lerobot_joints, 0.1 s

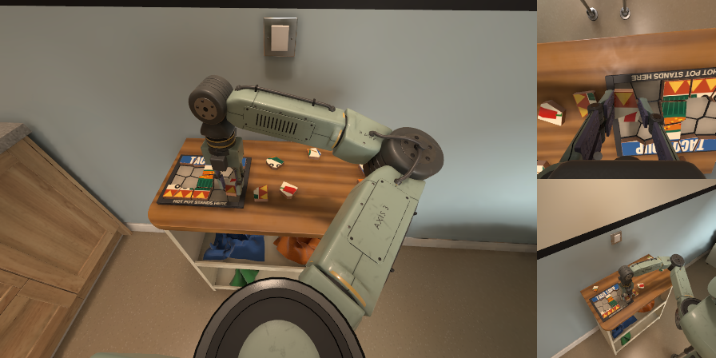R joints 39 98 -74 122 105 -99 -92, 582 156 912, 0 0 -100, 2 100 0, 38. Torso joints 614. Base. Camera 234 9 1341, 66 8 -75, 12 -99 0
{"j1.pos": 38.6, "j2.pos": 97.7, "j3.pos": -73.8, "j4.pos": 122.5, "j5.pos": 105.5, "j6.pos": -99.2, "j7.pos": -92.5, "grip.pos": 32, "t1.pos": 613.7, "forward.pos": 0.0, "left.pos": 0.0, "turn_left.pos": 0.0}

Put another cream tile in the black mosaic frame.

{"j1.pos": 38.8, "j2.pos": 97.0, "j3.pos": -74.2, "j4.pos": 123.2, "j5.pos": 105.2, "j6.pos": -99.1, "j7.pos": -96.6, "grip.pos": 28, "t1.pos": 613.5, "forward.pos": 0.0, "left.pos": 0.0, "turn_left.pos": 0.0}
